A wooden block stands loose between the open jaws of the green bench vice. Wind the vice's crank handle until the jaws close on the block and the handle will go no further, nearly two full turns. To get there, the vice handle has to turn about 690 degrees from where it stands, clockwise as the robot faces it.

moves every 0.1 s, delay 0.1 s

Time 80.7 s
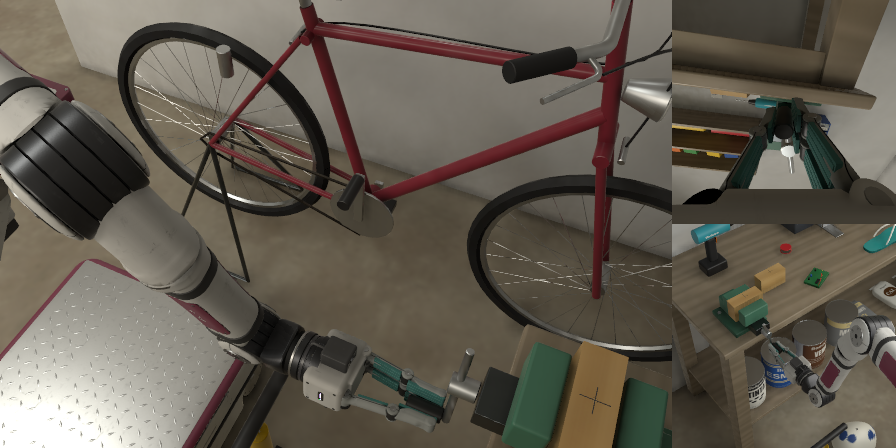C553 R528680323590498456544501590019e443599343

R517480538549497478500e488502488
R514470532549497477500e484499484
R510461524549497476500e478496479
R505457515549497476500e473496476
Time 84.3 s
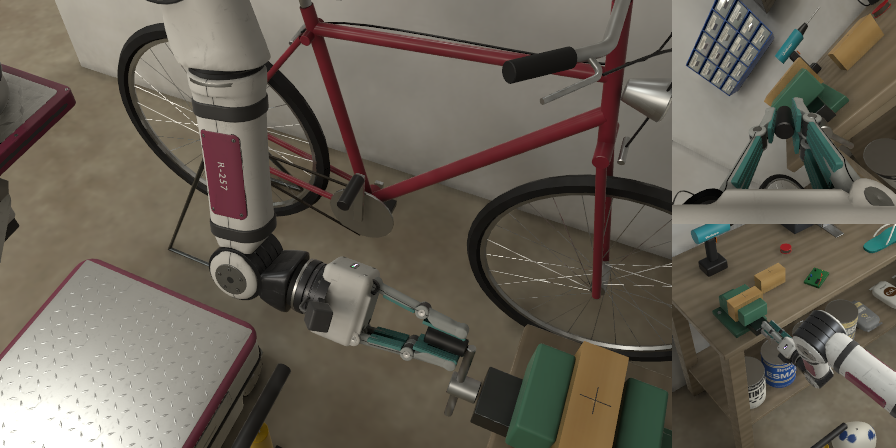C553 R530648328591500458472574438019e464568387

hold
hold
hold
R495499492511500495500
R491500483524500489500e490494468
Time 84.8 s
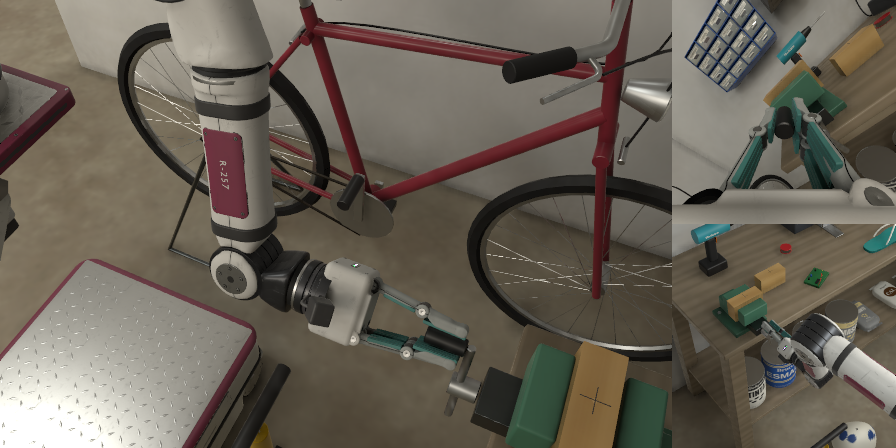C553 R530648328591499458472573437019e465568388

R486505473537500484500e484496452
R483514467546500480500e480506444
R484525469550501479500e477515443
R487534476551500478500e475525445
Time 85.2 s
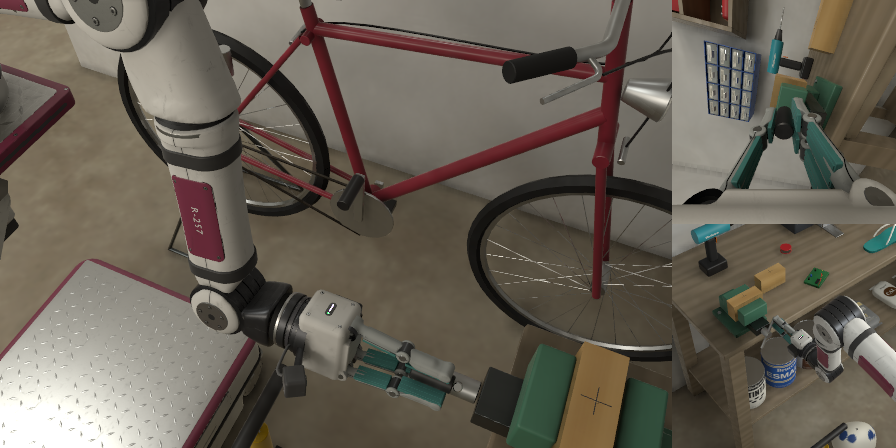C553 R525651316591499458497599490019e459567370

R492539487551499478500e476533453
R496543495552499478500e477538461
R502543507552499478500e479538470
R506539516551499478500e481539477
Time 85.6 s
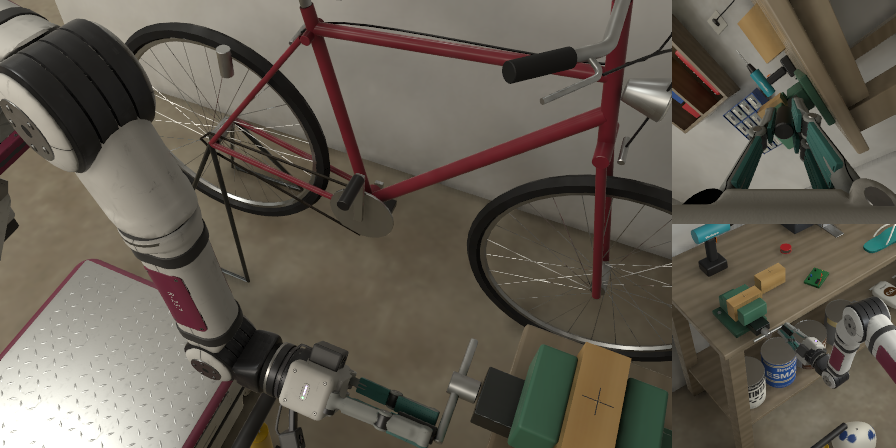C553 R522667310591498458530573562019e448581348

R510532525551499478500e483535483
R513525531551499478500e485531488
R515515536550498478500e488529491
R517507539551498477500e489524493
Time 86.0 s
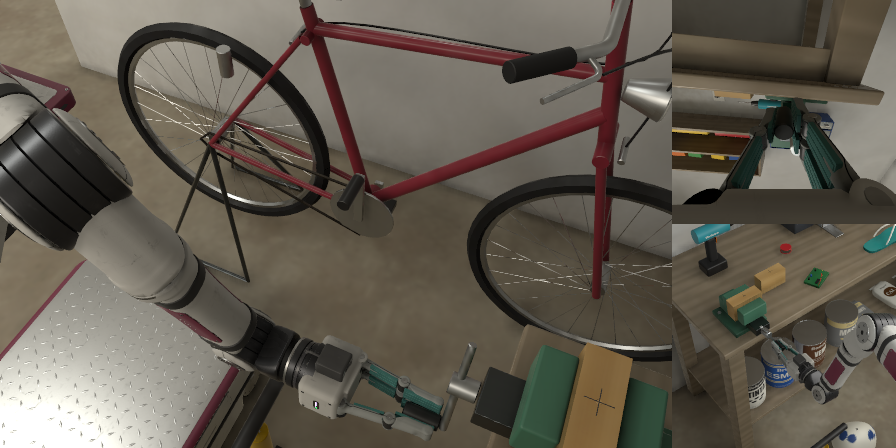C553 R527680320590499456543497590019e440597340

R517496539551498477500e488517492
R516487538551497477500e486512490
R514477535551497477500e483507487
R512468530550497477500e480505485
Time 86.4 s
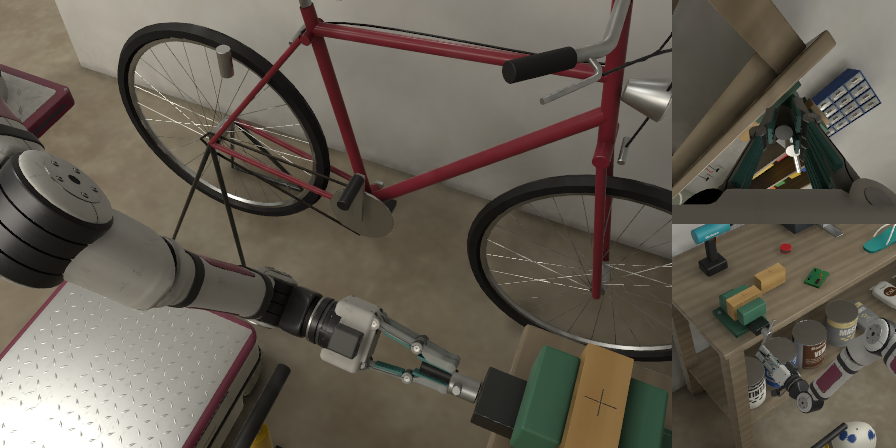C553 R533677334590500455528423557019e434605336

R508461522550497475500
R504457513549497475500
R499457501548498475500e464508479
R495458493547498475500
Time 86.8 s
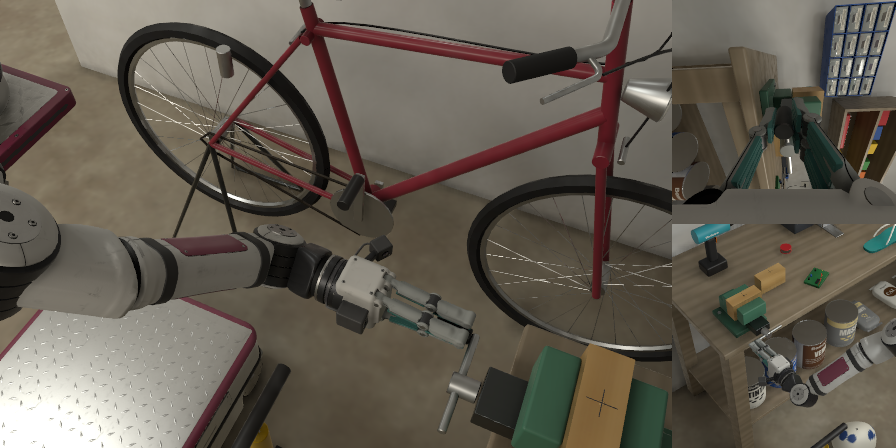C553 R536663339590502456494402483019e424607328

R492468488536499480500
R492477488526500485500e477506490
R494487492514501492500e489501495
R496492496504501496500e497499498
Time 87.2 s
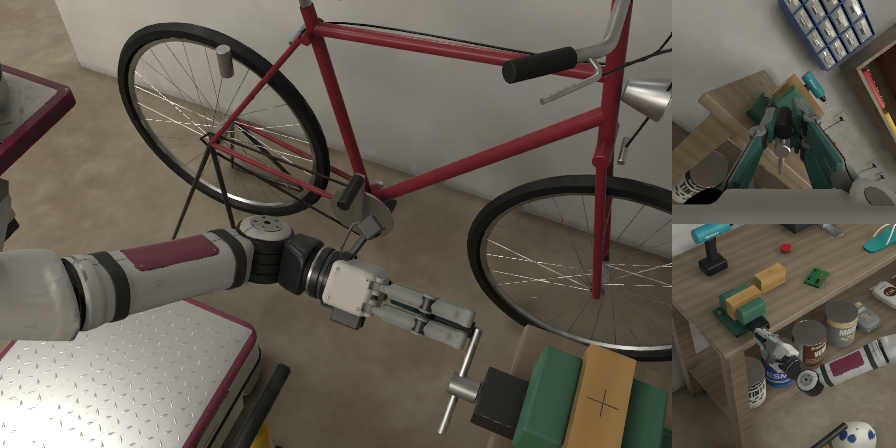C553 R534653335591501458473426439019e410612322

hold
hold
hold
hold
R497494497503501497500
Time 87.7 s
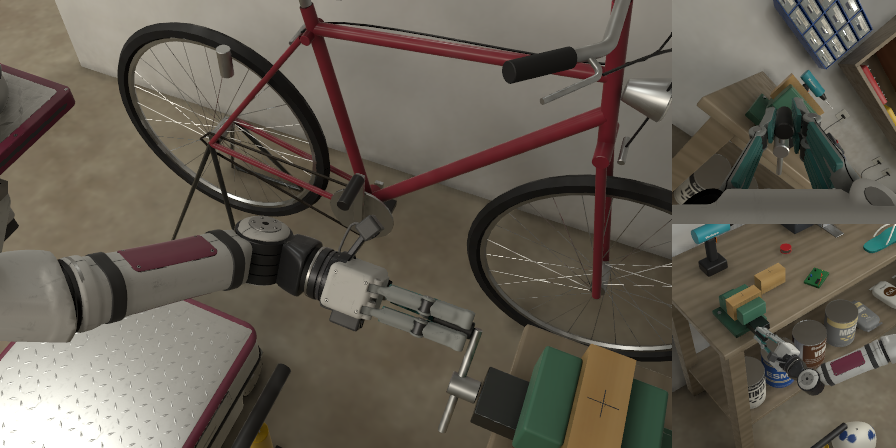C553 R533652335591500458472427438019e409611322

R496493495507501496500
R495493494506501496500
R495493494505501497500e496497498
R495493493503501498500e498491497
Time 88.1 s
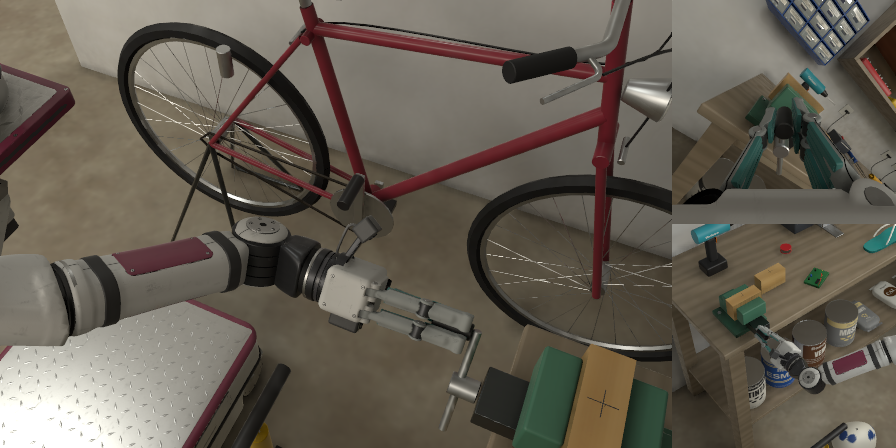C553 R533651333591500459469434432019e408612321

R494493492e499489497
R494493491e499490497
R494494492e498493497
R493494490e496495497
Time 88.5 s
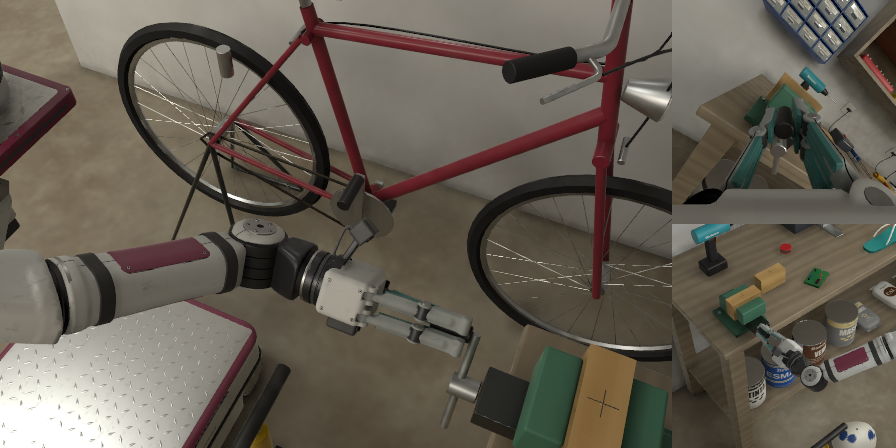C553 R532650332591501459469436430019e408609320

R493494489
R492494488
R492494486
R491494485
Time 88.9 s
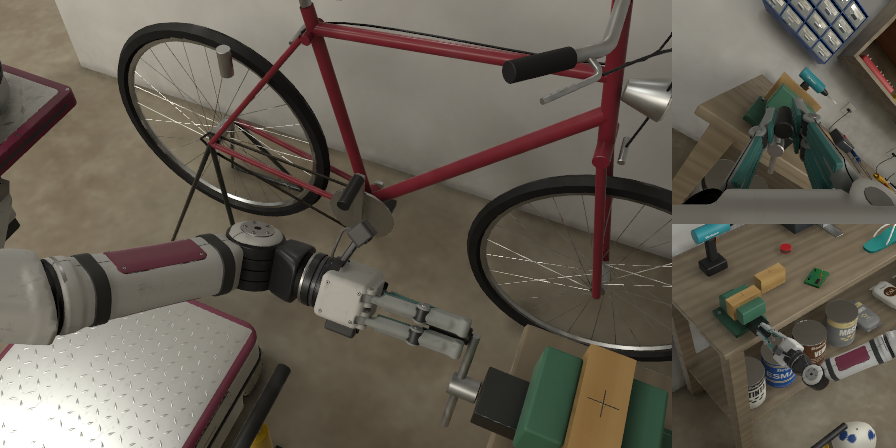C553 R532650331592501460470436430019e407607320

R490494483
R489494481
R499498500500500500500
hold
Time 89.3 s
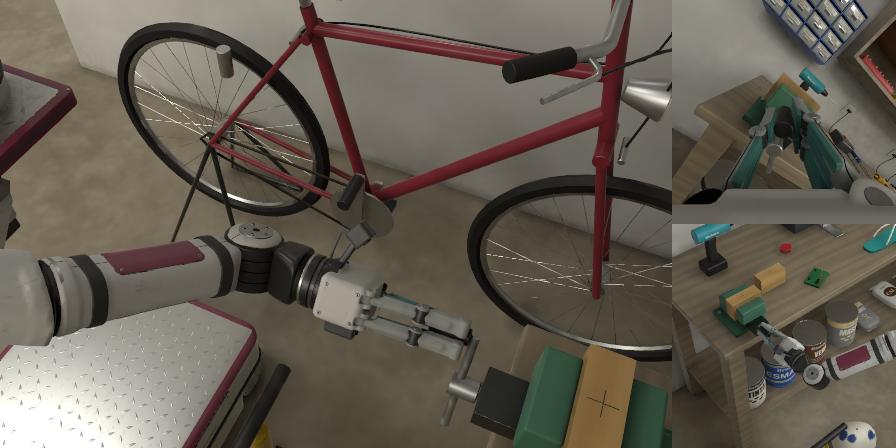C553 R532650331592500460470436430019e406607319

hold
hold
R498498499
hold
R498498500500500500536
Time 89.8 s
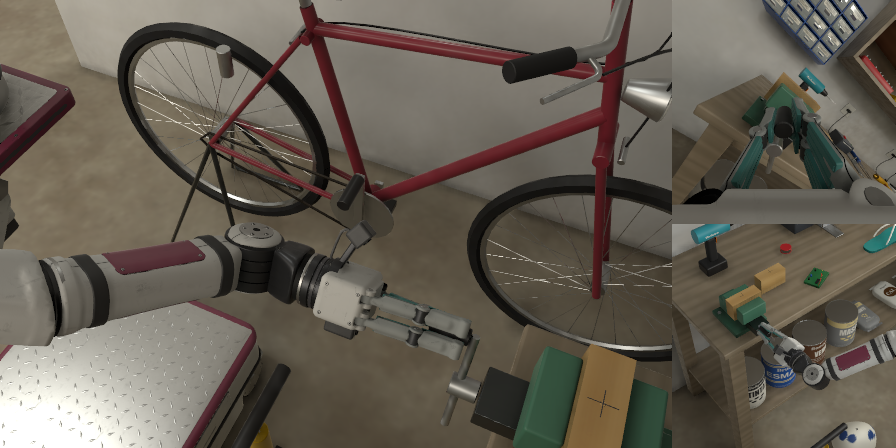C553 R532650331592500460470436430019e407607320

R497498500
R495498502501500500540
R487498506501500500540
R478498510500500500540
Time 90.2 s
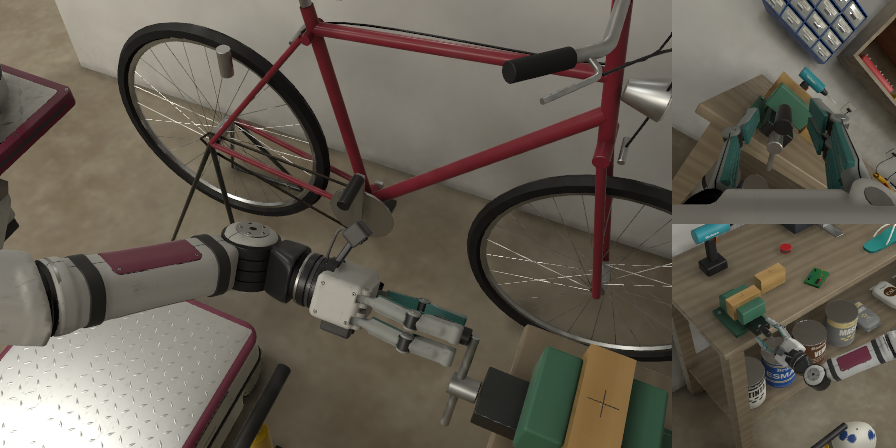C553 R530650332592501460470436429067e406607319

R470498514499500500540
R464499517500500500522
R466498516
R473498513e483506497
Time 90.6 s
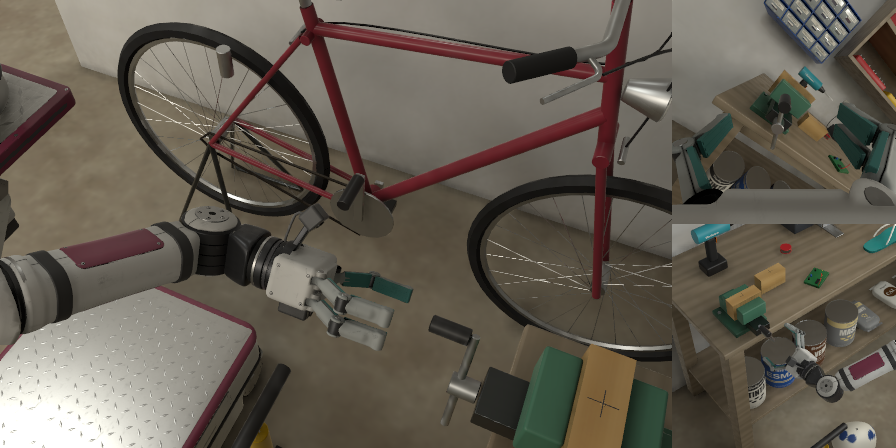C553 R516650338592501460470436429120e399607317

R486498507e491506499
hold
hold
R500499501
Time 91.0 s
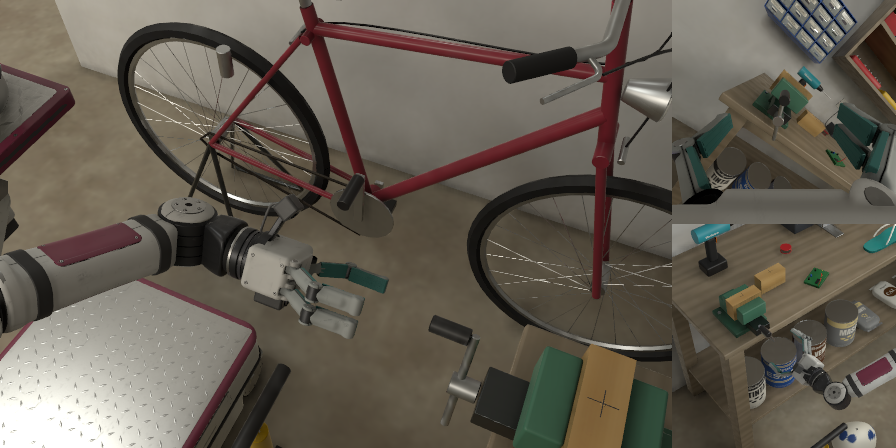C553 R511650340592501460470436429120e394608316

hold
hold
hold
hold
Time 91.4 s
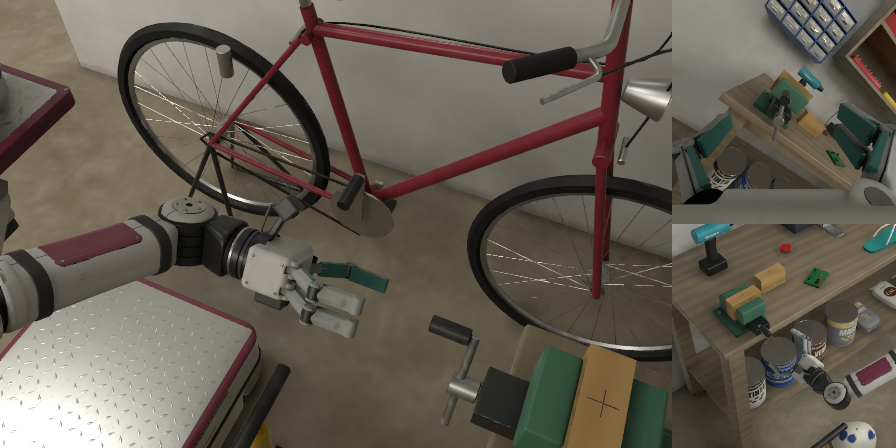C553 R511650341592501460470436429120e395608316

hold
hold
hold
hold
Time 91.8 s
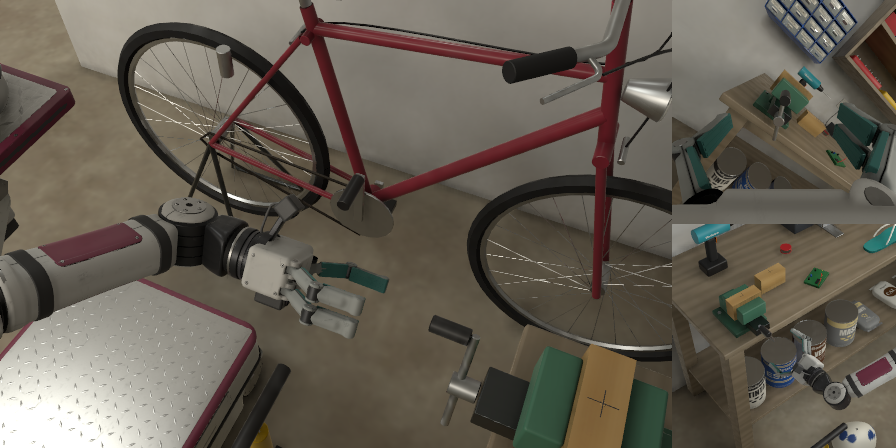C553 R511650341592501460470436429120e395608316

done
